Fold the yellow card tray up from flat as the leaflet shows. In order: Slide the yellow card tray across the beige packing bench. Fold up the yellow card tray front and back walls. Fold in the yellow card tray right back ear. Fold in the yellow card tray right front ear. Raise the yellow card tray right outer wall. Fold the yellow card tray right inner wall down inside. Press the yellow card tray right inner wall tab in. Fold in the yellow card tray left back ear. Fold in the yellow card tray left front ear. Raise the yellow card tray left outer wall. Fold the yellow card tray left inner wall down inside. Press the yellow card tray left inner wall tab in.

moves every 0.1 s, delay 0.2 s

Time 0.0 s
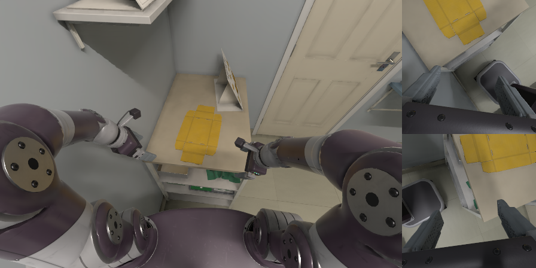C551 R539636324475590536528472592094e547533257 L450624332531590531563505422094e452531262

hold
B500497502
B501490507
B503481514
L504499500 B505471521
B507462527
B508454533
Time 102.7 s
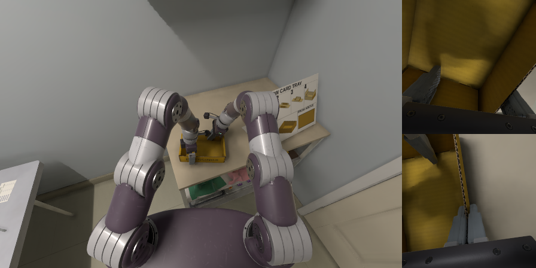C552 R512676383459591504502497600007e540575332 L484680358495600496519497402094e475565323

L487507495
L492509496
L494512495
L494513494
hold
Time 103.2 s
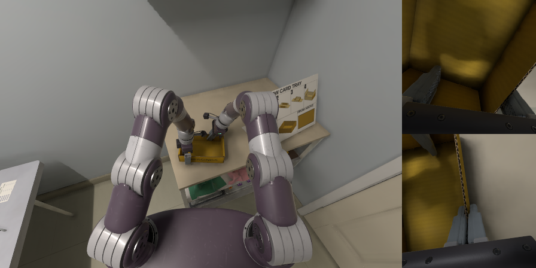C551 R512676384459591504502497600006e540575333 L481682358494600499517500402094e473565324

hold
hold
hold
L493501496
L491495497
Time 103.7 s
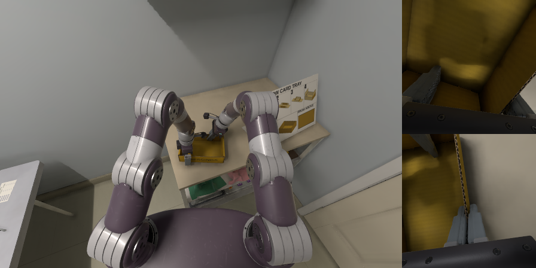C551 R512676383459591504502497600006e540575333 L481682358494600498517499402094e473566324

L489494498
L488496498
L489501497
L491506497
L491508496
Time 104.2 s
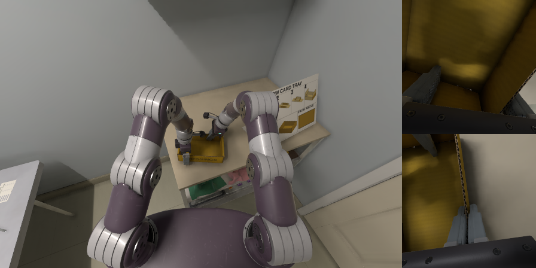C552 R511676383458591503502498600007e540575332 L480681358495600496515497401094e472565323

L492508496
L492508496
hold
hold
L493509495
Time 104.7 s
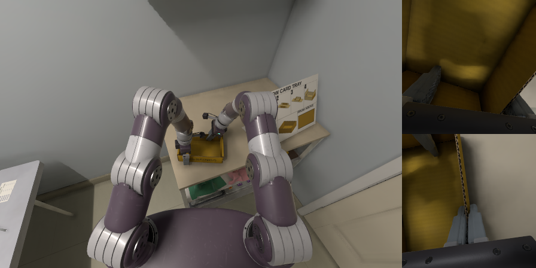C551 R511676384459591504503497600007e540575333 L480683359495600498515499401093e472566324

R507504498500496500529 L494511495
L495512495
L497512495
hold
R499497500500499500507
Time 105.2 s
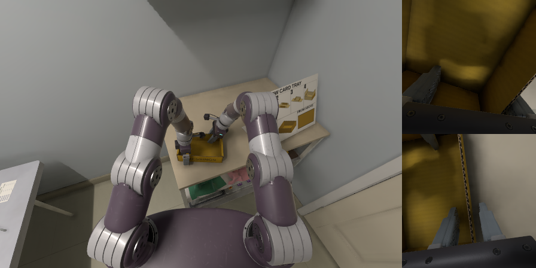C551 R513678383459591503500497600036e540576333 L479683359494600500519501402094e472566324

R507482500
R512466500500500500507
R497463503501502501500
R477469507503502502505
R463478510503502503500
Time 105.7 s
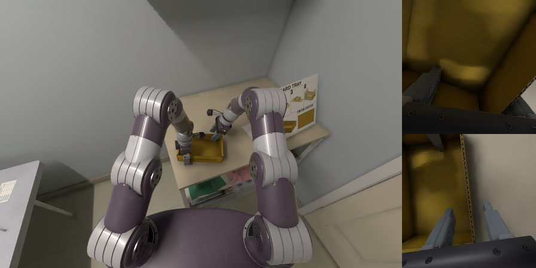C551 R515666383458591504501496600050e542568330 L479683359494600500519501402094e472566324

R456485512502503503504
R453490511502503502500
R452493509503502502500
R452499506503501502500
R454504504
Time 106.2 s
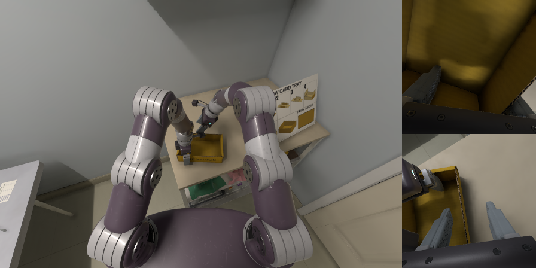C551 R492658389455589511505491599059e531568327 L480683359494600500519501402094e472566324

R463506503
R474507502500501501504
R486505502
R495502501500500501497
hold
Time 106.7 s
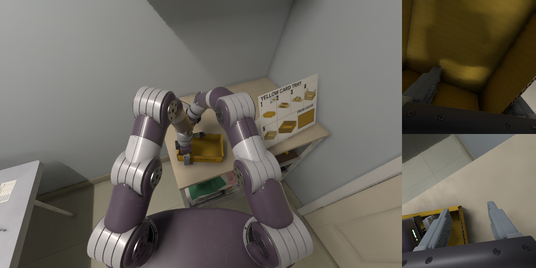C551 R475661390454588512506490599062e522574328 L480683359494600500519501402094e472566324

R499500500
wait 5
R499500501
R498501501
hold
R499500501
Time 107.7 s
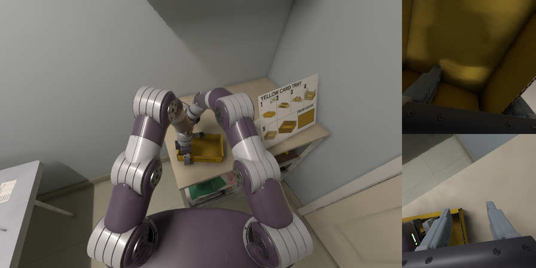C551 R475661390453588512506490599060e522574328 L480683359494600500519501402094e472566324

hold
R499501500
R496505500500499499500
R493510500
R494513500500499500500
R497514500
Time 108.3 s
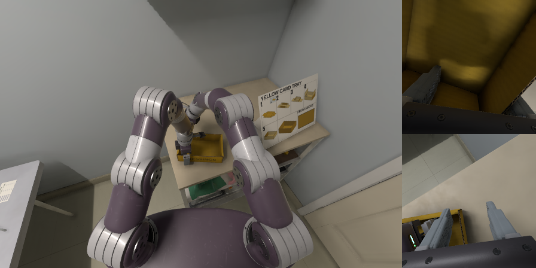C551 R474662390454588512505490599060e521576329 L480683359494600500519501402094e472566324

R499513500
R500516500
R500517500 L495507495
L494502495
L494498495
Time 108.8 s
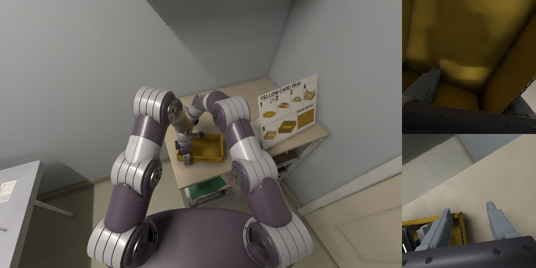C551 R473665391452587511505490599059e521578331 L479683359494600500519501402094e472566325

L494495496
R499515500
R500516500 L497499499
L498502500
L498505500
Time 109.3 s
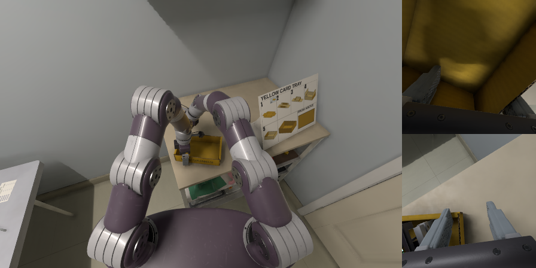C551 R473665390452587510505492600060e521579330 L478682358494600496519497402094e471566325

R500516500 L498506499
hold
hold
L501501497
R499515500 L505498495
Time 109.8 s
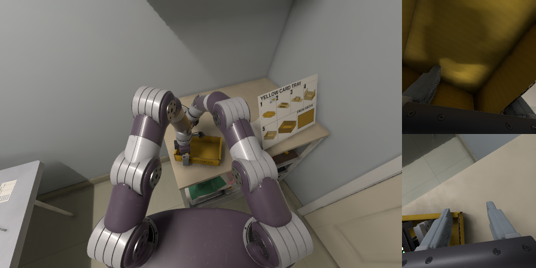C551 R473665391452587510505492600060e521579331 L478682358493600497520498402094e471566325

L504498495
R500513499 L502498499
R504505499503502498500 L500495502499503500500
R510495498503504498503 L498490504500507499500
R521482496503506497500 L498481503502509498500
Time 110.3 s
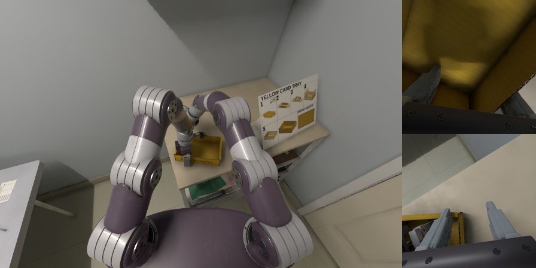C551 R474665390452587510505492600059e522578330 L480681356494600495520497402094e472565323

R531470491503507498507 L499471500504510496500
R537474481503505497500 L500462496507506493500
R539483474503502496507 L500459495509503490500
R539489470502501496500 L495460496509505489500
R537491468502500496506 L488463496508508490500
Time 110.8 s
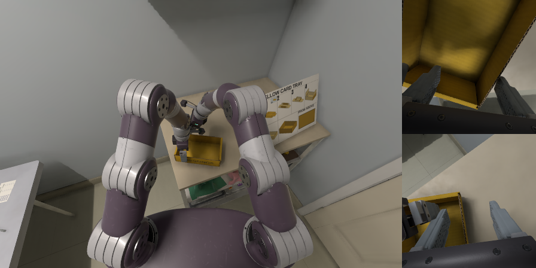C552 R488656384457588519515487598077e530560320 L479667356502600504506504400094e466551311

R537490467502500495500 L479466496507509491500
R538488468502500494504 L471469495507509492500
R538486469502501493500 L466473495507509492500
R538484469502501492505 L464477496506508493500
R537483470502501492500 L470484497505506495500
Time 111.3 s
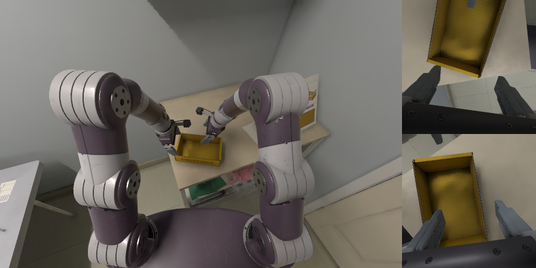C552 R511649366466591525515479597086e539545306 L467646354524595519491522403094e453539296

R535483471503502493500 L478490498503505496500
R529485476502501494500 L488495499
R521489483501501495500
R511495491
R504499496500500498500
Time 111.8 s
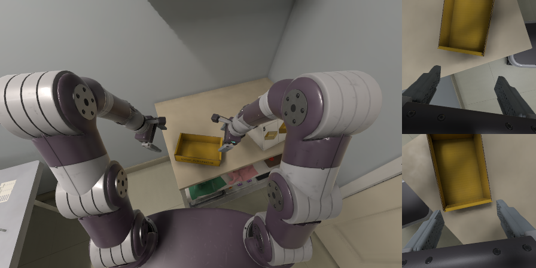C552 R528640353477592530514472595091e545536289 L457640354532592522486528405094e447538293

hold
hold
hold
hold
R501499499
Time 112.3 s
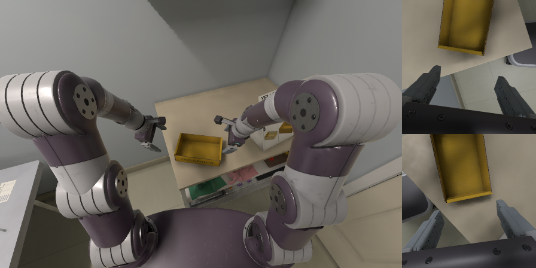C552 R528640352478593530514472595091e545535288 L457641354531592522486527405094e447538293

R502498498 L500499498
hold
hold
hold
R500500499
hold
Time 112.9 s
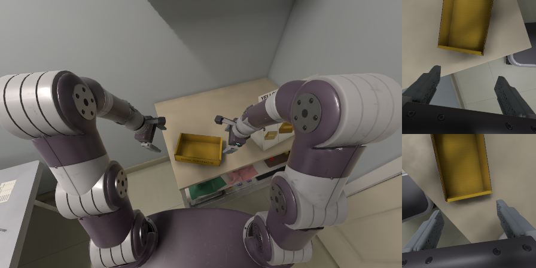C552 R529640352478593530514472595091e545535287 L457641354531592522486527405094e447537293

L501500499
hold
hold
hold
hold
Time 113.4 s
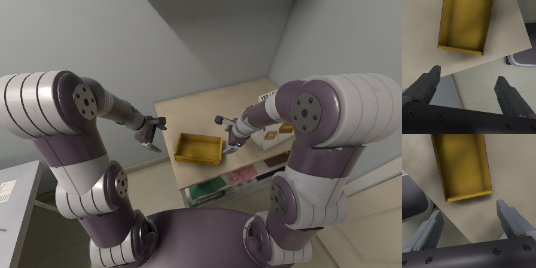C552 R529640352479593530514472595091e545535287 L457641354531592522486527405094e447538293

hold
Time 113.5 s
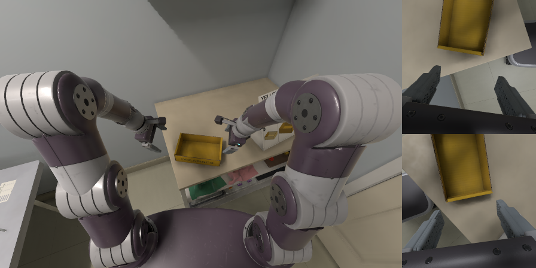C552 R529640352478593530514472595091e545535287 L457641354531592522486527405094e447538293

L500499499
done
